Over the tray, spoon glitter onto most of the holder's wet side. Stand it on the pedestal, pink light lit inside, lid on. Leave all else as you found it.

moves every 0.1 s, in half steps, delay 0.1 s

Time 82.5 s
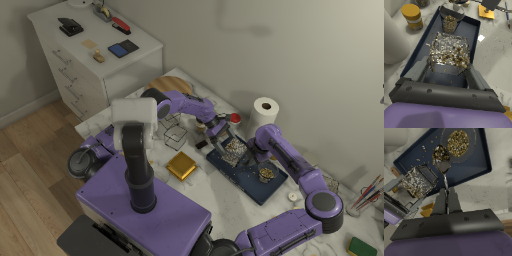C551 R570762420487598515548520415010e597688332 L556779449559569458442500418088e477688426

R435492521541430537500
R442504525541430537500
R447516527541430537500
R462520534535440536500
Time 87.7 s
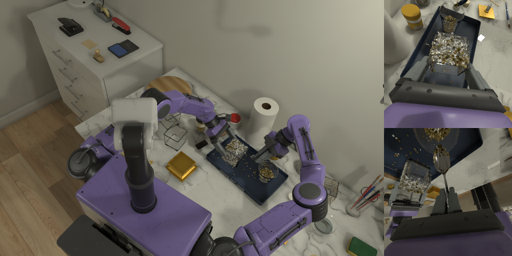C551 R578757419442580486524500403010e593698346 L556779449559569458442500418088e477688426

R510570503495500520500
R511572501
R511566501500500500500
R512558502502500492500
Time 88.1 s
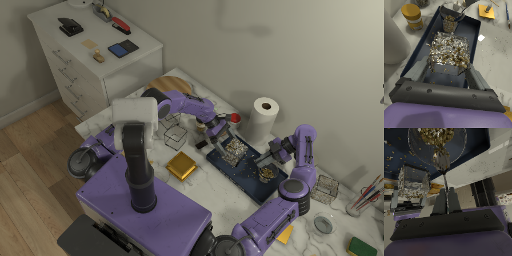C551 R581768420429568483524500403010e587711355 L556779449559569458442500418088e477688426

R511548504506500478500
R510538503510500462500
R506526501513500450500e545442450
R501518498513500445500
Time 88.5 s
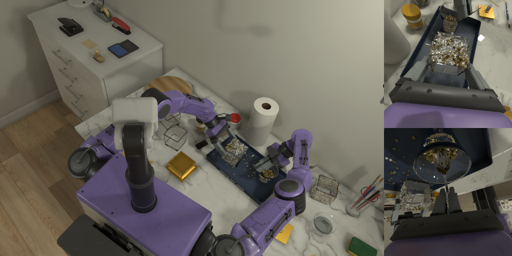C551 R583777421436575484524500403010e587712355 L556779449559569458442500418088e477688426

R495510497514500443500
R490502497514500443500
R488494498515500446500
R488484498513500450500
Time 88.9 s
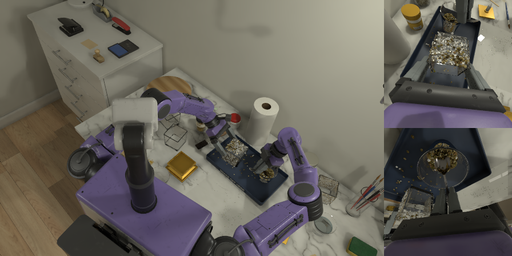C551 R583780421464593491524500403010e593701347 L556779449559569458442500418088e477688426

R486468497512500454500
R484450496511498460500
R478434494514490471500
R472426493520480486500e507454456
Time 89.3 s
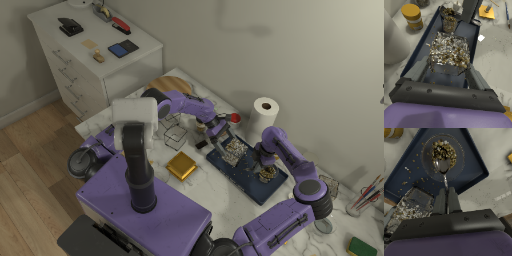C551 R580775420491600499524501403010e592689343 L556779449559569458442500418088e477688426

R461428496527460506500e524484438
R451438497534444522500e536514429
R448454502537434533500e540542433
R449470505539432536500
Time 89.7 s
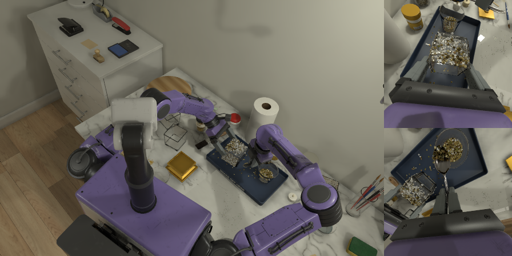C551 R574763419492599512542514410010e595684335 L556779449559569458442500418088e477688426

R452484512539430536500
R454494515539430536500
R460508521540430535500
R465516521540434535500
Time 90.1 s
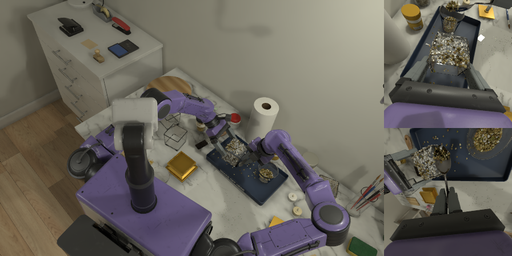C551 R566759421464590524568543440010e600694327 L556779449559569458442500418088e477688426

R468522512534446533500
R470518496526462531500
R469512478516480528500
R471504467509494524500
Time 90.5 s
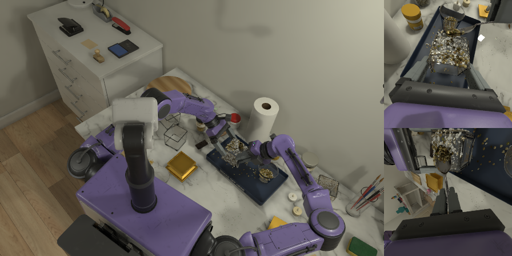C551 R560763423439575524571566475010e602705328 L556779449559569458442500418088e477688426

R477500468505502524500
R487498479503504523500
R505498503502504524500
R520498525502504524500
